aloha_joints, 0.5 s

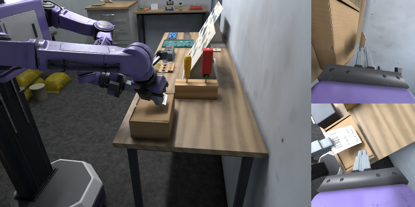R joints 97 31 70 59 112 68 -75, 676 -149 150, 17 51 -85, 95 -31 0, 1. L joints 73 7 81 90 -33 102 158, 597 -64 142, 96 3 -29, 29 1 96, 0. Torso joints 749. Base. Camera 800 -805 530, -18 84 -51, 98 18 -5
[1.275, 0.125, 1.407, 1.572, -0.575, 1.785, 2.759, 0.00, 1.689, 0.541, 1.215, 1.033, 1.956, 1.191, -1.308, 0.01, 0.749, 0.000, 0.000, 0.000]

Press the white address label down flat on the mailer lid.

[1.203, 0.129, 1.471, 1.518, -0.372, 1.668, 2.717, 0.02, 1.655, 0.472, 1.226, 1.078, 1.945, 1.138, -1.277, 0.06, 0.749, 0.000, 0.000, 0.000]
